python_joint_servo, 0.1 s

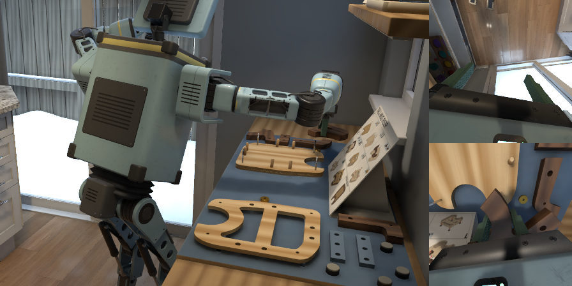R joints 100 66 -68 82 -96 100 -109, 511 -497 128, 0 0 -100, 83 55 0, 42. L joints 142 64 -99 113 110 -102 50, 414 327 255, 0 1 -100, 0 100 1, 110. Torso joints 450. Base. Camera -1140 -1057 638, 79 51 -33, 56 -83 5
right.servo_j([1.741, 1.149, -1.193, 1.431, -1.683, 1.749, -1.900])
right.gripper.move(0.042)
left.servo_j([2.477, 1.114, -1.726, 1.973, 1.912, -1.781, 0.878])
left.gripper.move(0.110)
torso.move(0.450)
base.move(0.000, 0.000, 0.000)

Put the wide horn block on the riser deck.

right.servo_j([1.704, 1.239, -1.181, 1.646, -1.639, 1.738, -2.171])
right.gripper.move(0.032)
left.servo_j([2.478, 1.114, -1.726, 1.975, 1.912, -1.781, 0.879])
